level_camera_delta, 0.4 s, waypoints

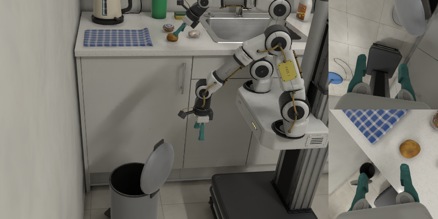R 96 567 1690, -54 82 19, 35 1 94, 72. L 181 839 1260, 0 100 0, -13 0 99, 72. Camera 1564, 2 51 86, 100 -5 0

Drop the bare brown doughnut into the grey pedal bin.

R512500584501516499500 L500500500500500500500
